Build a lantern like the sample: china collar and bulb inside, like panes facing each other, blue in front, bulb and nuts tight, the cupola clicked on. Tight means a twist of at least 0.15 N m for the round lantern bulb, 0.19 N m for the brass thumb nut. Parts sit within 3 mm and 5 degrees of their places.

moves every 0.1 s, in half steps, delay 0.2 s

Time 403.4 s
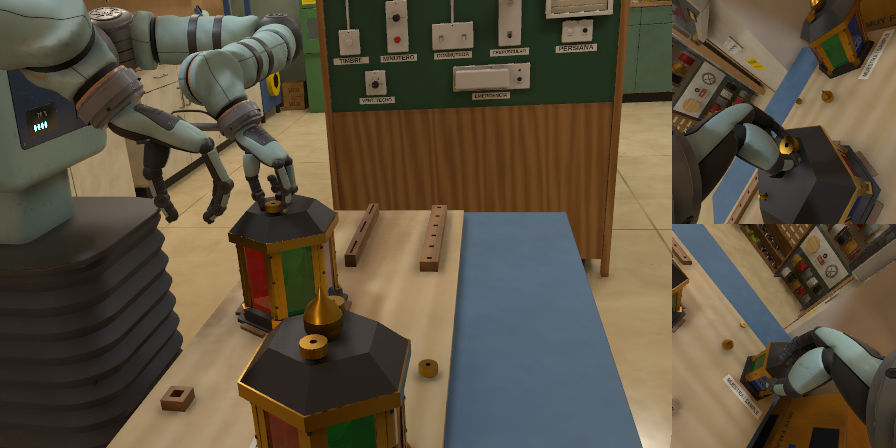C520 R461550404500600500600500496028t513519604i518559605m503559605e376489368 L472572469500600500415500552012t512477604i513444605m506462562e470522554

Lt497492498i503509497
Lt496491498i504509497
Lt496490499i505509498
Lt496489499i504510498
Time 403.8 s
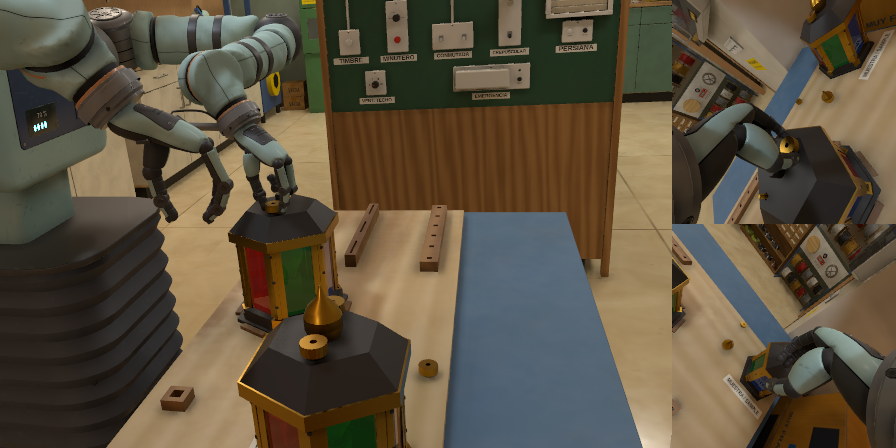C520 R461550404500600500600500496028t513519604i518559605m503559605e376489368 L472572469500600500415500552010t511476604i514445606m506462562e470522554

Lt497489499i503510498
Lt498489499i501510498
Lt500489498i500510497
Lt496499500i503501500
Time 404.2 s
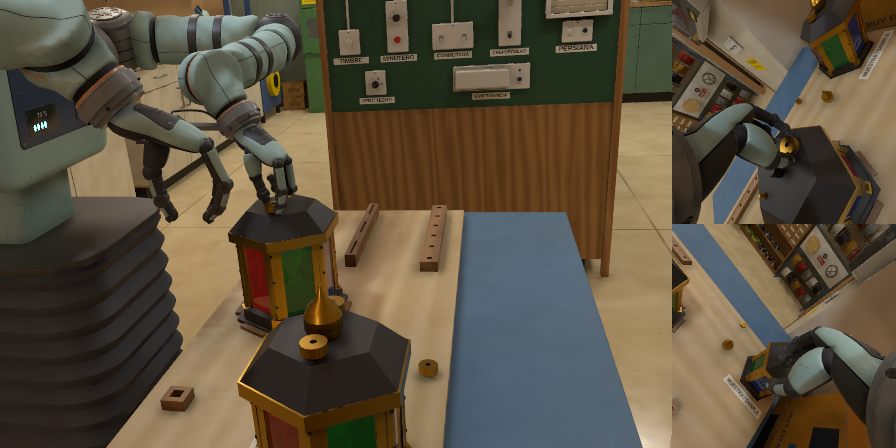C520 R461550404500600500600500496028t513519604i518559605m503559605e376489368 L472572469500600500415500552006t504474605i522447606m506462562e470522554

Lt495502500i505498500
Lt496504500i503496500
Lt502506500i498494500
Lt509507500i491493500
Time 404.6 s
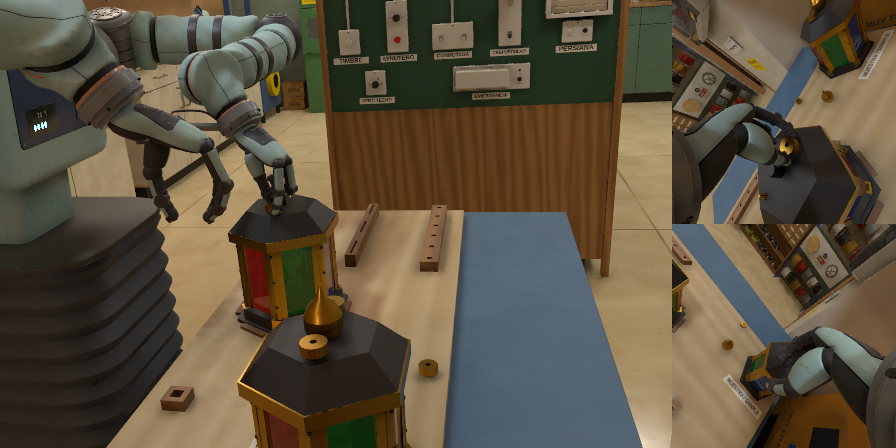C520 R461550404500600500600500496028t513519604i518559605m503559605e376489368 L472572469500600500415500552004t498473605i526449606m506462562e470522554

Lt514507500i487493500
Lt513504500i489497500
Lt508499499i493502499
Lt504493499i498508499
